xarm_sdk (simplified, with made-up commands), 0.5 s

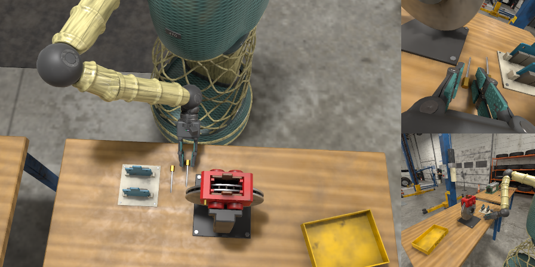R 521 216 31, 76 34 -56, 41 -91 0, 28. Base. Camera 889 468 1435, -32 -17 -93, -46 89 -1
arm.set_servo_cartesian([520.8, 216.3, 31.1, 179.6, -56.0, 24.7])
arm.set_gripper_position(210)
base.move(0.0, 0.0, 0.0)

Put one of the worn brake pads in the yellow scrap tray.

arm.set_servo_cartesian([518.9, 228.9, 98.2, 179.5, -56.0, 33.9])
arm.set_gripper_position(211)
